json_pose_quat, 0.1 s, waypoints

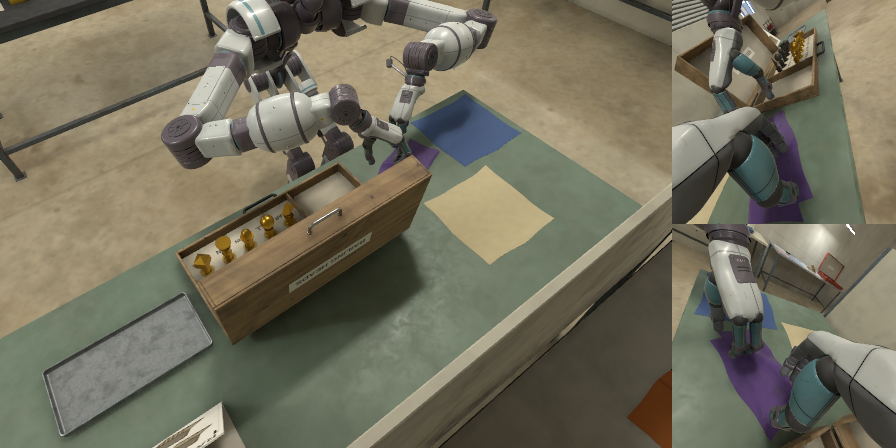R 695 -110 102, 0 0 -100, 59 81 0, 54, tips 22 21 153, 30 95 155, 6 95 154. L 611 29 61, 5 2 -100, -52 86 -1, 54, tips 21 -21 153, 30 -95 155, 6 -95 154. Base. Camera 1421 -769 1056, -51 33 -79, 58 81 -4
{"right": {"position": [0.695, -0.110, 0.102], "rotation": [0.001, 0.310, 0.951, 0.002], "gripper": 0.054, "thumb": [0.022, 0.021, 0.153], "index": [0.030, 0.095, 0.155], "middle": [0.006, 0.095, 0.154]}, "left": {"position": [0.611, 0.029, 0.061], "rotation": [0.028, -0.268, 0.963, 0.004], "gripper": 0.054, "thumb": [0.021, -0.021, 0.153], "index": [0.030, -0.095, 0.155], "middle": [0.006, -0.095, 0.154]}, "base": [0.000, 0.000, 0.000]}

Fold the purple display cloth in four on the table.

{"right": {"position": [0.707, -0.112, 0.097], "rotation": [0.006, 0.409, 0.912, 0.003], "index": [0.030, 0.096, 0.155], "middle": [0.006, 0.096, 0.155]}, "left": {"position": [0.610, 0.024, 0.041], "rotation": [0.033, -0.268, 0.963, 0.003]}}
